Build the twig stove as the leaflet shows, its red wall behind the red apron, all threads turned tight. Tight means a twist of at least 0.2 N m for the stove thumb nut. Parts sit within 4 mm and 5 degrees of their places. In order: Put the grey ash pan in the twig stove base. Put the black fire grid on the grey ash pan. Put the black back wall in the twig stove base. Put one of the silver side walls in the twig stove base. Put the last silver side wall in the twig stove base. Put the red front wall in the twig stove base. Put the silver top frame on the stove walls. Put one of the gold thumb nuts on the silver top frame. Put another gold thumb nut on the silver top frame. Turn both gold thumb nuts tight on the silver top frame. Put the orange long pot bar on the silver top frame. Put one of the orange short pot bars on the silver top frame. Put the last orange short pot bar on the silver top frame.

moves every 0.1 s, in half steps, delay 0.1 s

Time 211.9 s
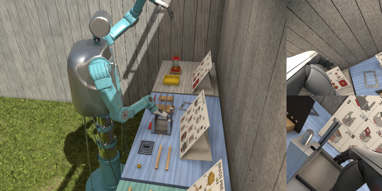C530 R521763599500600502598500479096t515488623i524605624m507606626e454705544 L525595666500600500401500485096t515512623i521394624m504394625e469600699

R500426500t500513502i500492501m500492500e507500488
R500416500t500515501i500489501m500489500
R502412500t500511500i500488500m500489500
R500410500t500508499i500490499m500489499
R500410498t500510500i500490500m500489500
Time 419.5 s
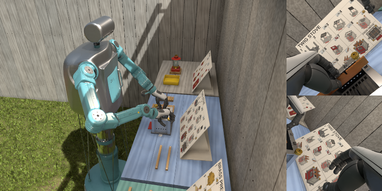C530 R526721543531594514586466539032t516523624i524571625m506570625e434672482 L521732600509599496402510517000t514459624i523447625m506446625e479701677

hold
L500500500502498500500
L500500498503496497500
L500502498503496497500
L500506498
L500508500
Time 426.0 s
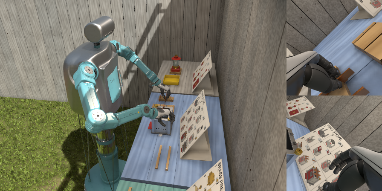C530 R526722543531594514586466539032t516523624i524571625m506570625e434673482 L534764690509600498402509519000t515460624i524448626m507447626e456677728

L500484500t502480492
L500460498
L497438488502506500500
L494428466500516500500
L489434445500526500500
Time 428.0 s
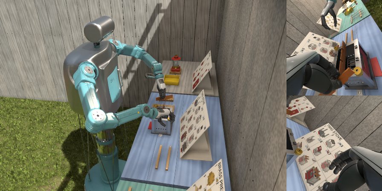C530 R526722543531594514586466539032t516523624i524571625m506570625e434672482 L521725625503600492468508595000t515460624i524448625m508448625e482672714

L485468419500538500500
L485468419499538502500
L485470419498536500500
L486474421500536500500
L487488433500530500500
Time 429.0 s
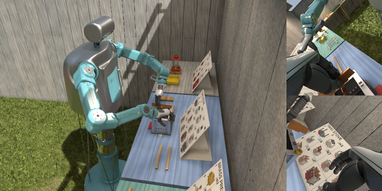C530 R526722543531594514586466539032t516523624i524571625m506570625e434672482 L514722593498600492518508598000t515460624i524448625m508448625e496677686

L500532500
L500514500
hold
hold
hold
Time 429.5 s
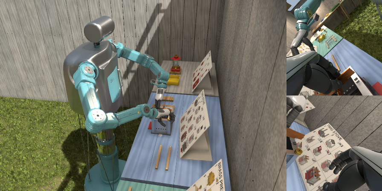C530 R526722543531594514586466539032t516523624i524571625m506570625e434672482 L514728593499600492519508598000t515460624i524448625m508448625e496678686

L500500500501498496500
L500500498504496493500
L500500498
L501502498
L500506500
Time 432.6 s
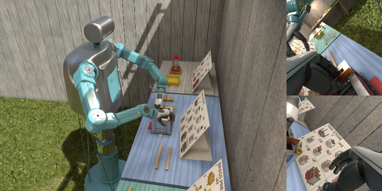C530 R526722543531594514586466539032t516523624i524571625m506570625e434672482 L514737593503600494517506598010t515466624i524441626m508441626e494682685

Lm499498500
L500492500t500501500i500498500m499499500
L500468500
L501444504
L501428514500494500500
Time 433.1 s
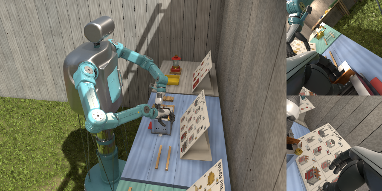C530 R526722543531594514586466539032t516523624i524571625m506570625e434672482 L514732593503600494517506598018t515469624i524437626m506437625e495679686

L502430528500486502500
L504458552500476502500
L504490573498468500500e470482577
L505512583498464500500
L505520585498462500500
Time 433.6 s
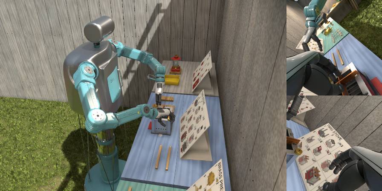C530 R526721543531594514586466539032t516523624i524571625m506570625e434672482 L516721606504600494497507600018t515470624i524437626m506437625e490673703

L505522583500462500500
L505524583500464500500
L505524583498464500500
L505524583499462502500
L505524583500462502500
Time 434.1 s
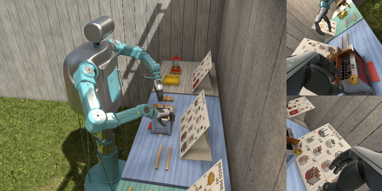C530 R526722543531594514586466539032t516523624i524571625m506570625e434672482 L517727629505600494463508592018t515470624i524437626m506437625e475671720

L505522583500464500500
L505524583500464500500
L507524583500462500500
L507524583500462500500
L505522583500464500500
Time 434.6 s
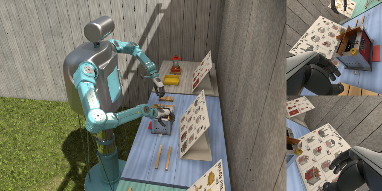C530 R526721543531594514586466539032t516523624i524571625m506570625e434672482 L519734651507600495433508574018t515470624i524437626m506437625e463664731

L505522583500464500500
L505524583500462500500
L505524583498462500500
L507522583498462500500
L507524583500462500500
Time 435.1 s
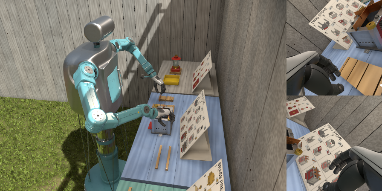C530 R526721543531594514586466539032t516523624i524571625m506570625e434672482 L521740674508600496412508547018t515470624i524437626m506437625e455657736

L506530581500464500500
L504544573500468500500
L503560557500474500500
L501574531500484500500
L500576510e504558483
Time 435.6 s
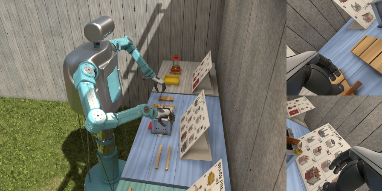C530 R526721543531594514586466539032t516523624i524571625m506570625e434672482 L522752692508600498402508520018t515470624i524437626m506437625e452662735

L500564500e505546485
L500544500
L500520500
hold
L500500500
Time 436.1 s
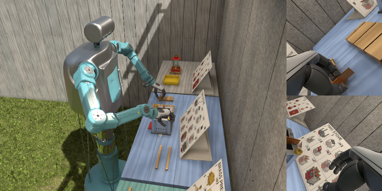C530 R526721543531594514586466539032t516523624i524571625m506570625e434672482 L522764693508600498402508519018t515470624i524437626m506437625e453669733

hold
L500500500t500496500i500505500m500503500
Lt500495500i500506500m500504500
Lt500495500i500506500m500504500
Lt500496500i500506500m500505500
Lt500496500i500506500m500504500
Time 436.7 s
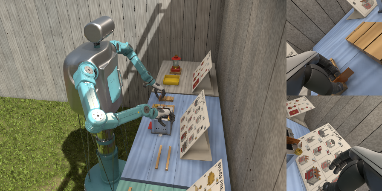C530 R526721543531594514586466539032t516523624i524571625m506570625e434672482 L522764693508600499402508519008t515465624i524443626m506441625e453669733

Lt500495500i500506499m500505500
Lt500495500m500505500
Lt500493499i499502499m500505500
Lt500494498i499503499m500500499
Lt501487495i498507498m500503497
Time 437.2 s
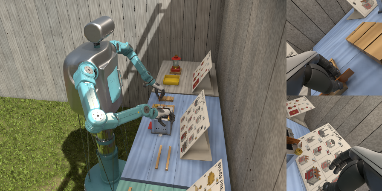C530 R526722543531594514586466539032t516523624i524571625m506570625e434672482 L522764693508600499402508519000t515462625i524447626m506447626e453669733

Lt502482492i497510496m499507495
Lt502480491i496512495m499509495
Lt502481492
L500492500
L500468498
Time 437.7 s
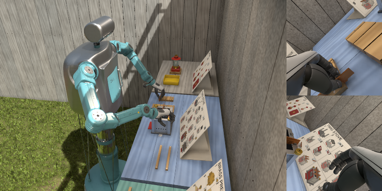C530 R526722543531594514586466539032t516523624i524571625m506570625e434672482 L522764693508600498402508519000t515460624i523448626m506447624e453669733

L500444490500506500500i498512495m500508496
L499436469500516500500
L497440449500526500500
L496452437500534500500
L496462431500538500500
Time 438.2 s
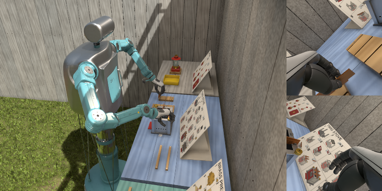C530 R526721543531594514586466539032t516523624i524571625m506570625e434672482 L521750685508600498406509532000t515460624i525449625m507447625e454660735

L498468429500538500500
L498470429498538500500
L496470429498538500500
L496470429500538500500
L496470429500538500500
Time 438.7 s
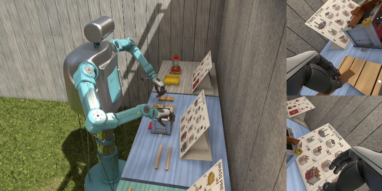C530 R526722543531594514586466539032t516523624i524571625m506570625e434672482 L520741666507600494423509563000t515460624i525449625m507447625e460661733

L498470429500538500500
L498470429500540500500
L496470431500540500500
L496468431500538500500
L496468429500538500500
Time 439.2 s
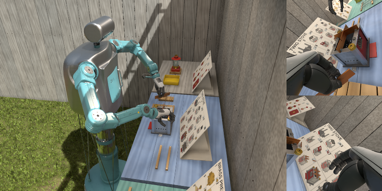C530 R526722543531594514586466539032t516523624i524571625m506570625e434672482 L519733647505600493450509586000t515460624i525449625m507447625e470664727

L498470429500538500500e549508464
L498470429500538500500
L498470429500538500500
L496470431498538500500
L498468431498536500500
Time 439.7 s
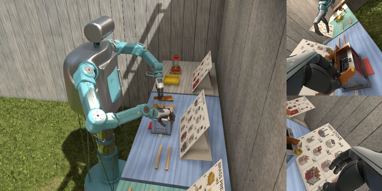C530 R526722543531594514586466539032t516523624i524571625m506570625e434672482 L518725627502600492484508598000t515460624i525449625m507447625e483666716

L498470431500536500500
L497476433500536500500
L499488441500530500500
L498510457500522498500
L498528474500514498500
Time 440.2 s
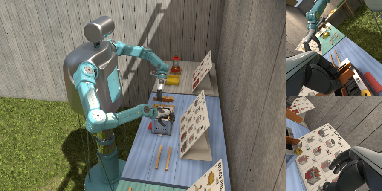C530 R526722543531594514586466539032t516523624i524571625m506570625e434672482 L517720610499600491514509599000t515460624i525449625m507447625e493669701

L499538488500506500500
L500534498t504481493e500510492
L500520500
hold
hold
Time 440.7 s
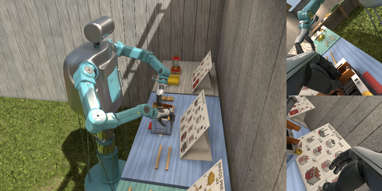C530 R526722543531594514586466539032t516523624i524571625m506570625e434672482 L517727608499600491519509598000t515460624i525449625m507447625e494672698

hold
L500500502500494498500
L500500502501486494500
L498502500501486494500
L498502499499490496500
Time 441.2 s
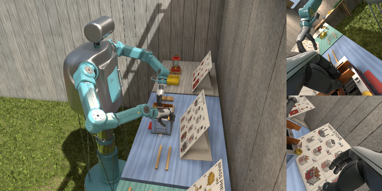C530 R526721543531594514586466539032t516523624i524571625m506570625e434672482 L517728608502600492512508599000t515460624i525449625m507447625e493672700

L500506500500496498500
L500510500
L500510500
L500510500
L500510500
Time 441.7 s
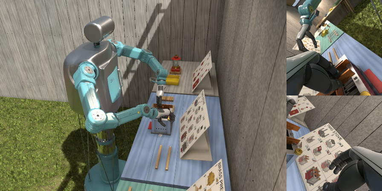C530 R526721543531594514586466539032t516523624i524571625m506570625e434672482 L517730608503600492510508599000t515460624i525449625m507447625e492673700

L500512500
L500512500
L500510500
L500510500
L500512500
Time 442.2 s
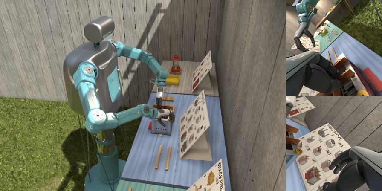C530 R526721543531594514586466539032t516523624i524571625m506570625e434672482 L517733608503600492510508599000t515460624i525449625m507447625e492674699

L500512500
L500510500
L500510500
L500510500
L500508500
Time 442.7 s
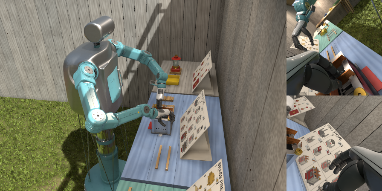C530 R526722543531594514586466539032t516523624i524571625m506570625e434672482 L517736608503600491510508599000t515460624i525449625m507447625e491676699

hold
hold
L500500500i496512495
hold
hold
hold
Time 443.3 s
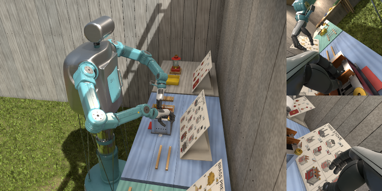C530 R526721543531594514586466539032t516523624i524571625m506570625e434672482 L517736608503600492510508599000t515460624i524449625m507447625e491676699

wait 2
Lt502489496i498507497m499505498
Lt500499500i500501500m500501500
Lt500501500i500499500m500499500
Lt500501500i500498500m500498500
Lt500501499i500498499m500498499
Lt500502500i500497500m500497500
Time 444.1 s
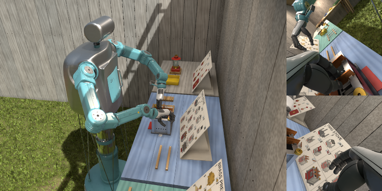C530 R526722543531594514586466539032t516523624i524571625m506570625e434672482 L517736608503600492510508599002t515463625i525447626m507445625e491676699

Lt500507500i500491500m500493500
Li499492500
Lt500504500
hold
L500490500
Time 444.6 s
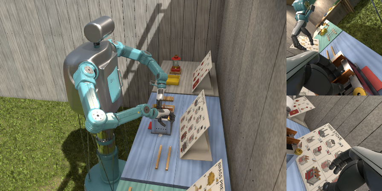C530 R526721543531594514586466539032t516523624i524571625m506570625e434672482 L517736608503600492510508599016t515469624i524438625m507438625e491676699

L500472500
L499452504t500504500i500495500m500495500
L499438515t500507500i500493500m500493500
L495436534t500506500
L491446558
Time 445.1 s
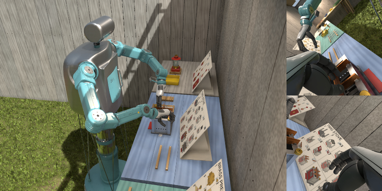C530 R526722543531594514586466539032t516523624i524571625m506570625e434672482 L517725610504600491510508599026t515474625i524433625m507432625e491670704

L488458573
L489466576
L489472568
L492480553
L495488534
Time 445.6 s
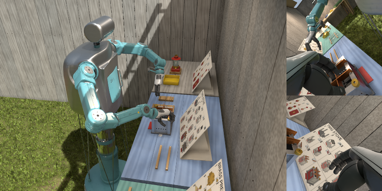C530 R526721543531594514586466539032t516523624i524571625m506570625e434672482 L514715628504600491510508599030t515476624i524431625m507431625e482663719

L499496515
hold
hold
hold
hold
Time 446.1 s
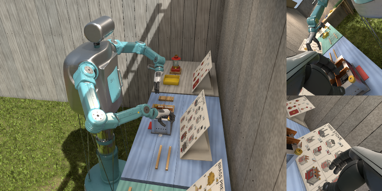C530 R526722543531594514586466539032t516523624i524571625m506570625e434672482 L514714631503600492510508599030t515476624i524431625m507431625e481662720

hold
hold
hold
hold
hold
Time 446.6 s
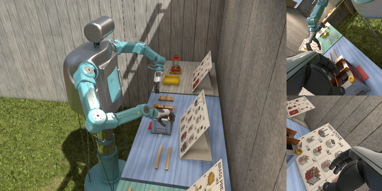C530 R526721543531594514586466539032t516523624i524571625m506570625e434672482 L514714631503600492510508599030t515476624i524431625m507431625e481662720

done
